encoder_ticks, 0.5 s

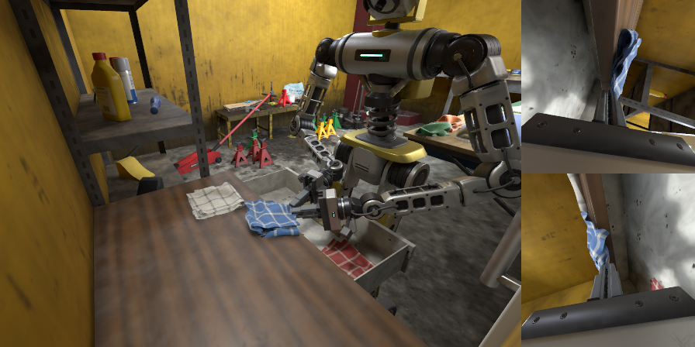R joints 14 14 -79 90 -63 -64 6, 397 27 827, 96 17 -24, -24 -4 -97, 3. L joints 0 33 -45 96 12 4 -77, 417 60 826, 71 -67 -24, 18 -16 97, 4. Torso joints 483. Base. Camera 809 517 1269, -45 -76 -46, -85 52 -2
2207,2211,1146,3069,1329,1317,2115,3,2051,2428,1535,3139,2182,2088,1167,4,483,0,0,2048

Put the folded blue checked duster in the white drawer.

2187,2227,1146,3115,1346,1303,2086,0,1998,2420,1568,3193,2164,2039,1151,6,483,0,0,2048
